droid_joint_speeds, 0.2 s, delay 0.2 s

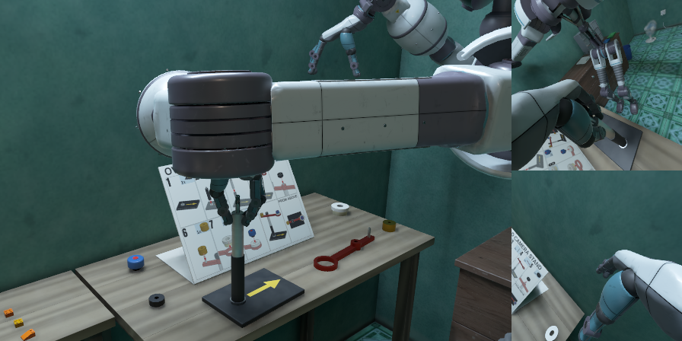R joints 81 72 -25 124 -106 96 -140, 592 -382 468, 0 0 -100, 100 0 0, 119, tips 21 -14 152, 34 130 154, 9 130 155. L joints 117 60 -102 108 126 -86 -98, 542 250 223, 0 0 -100, 80 61 0, 15, tips 24 -39 153, 33 -74 155, 9 -74 154. Torso joints 477. Camera 33 1043 627, 48 -82 -31, -86 -51 1

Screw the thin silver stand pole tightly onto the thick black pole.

[0.02, -0.02, -0.01, 0.02, -0.01, 0.03, 0.02, 0.00, 0.000, 0.000, 0.000, 0.000, 0.000, 0.000, 0.000, 0.000, 0.000, 0.02, -0.02, -0.01, 0.01, -0.05, -0.08, -0.16, 1.00, -0.009, 0.000, 0.000, 0.000, 0.000, 0.000, 0.000, 0.000, 0.000, 0.000]
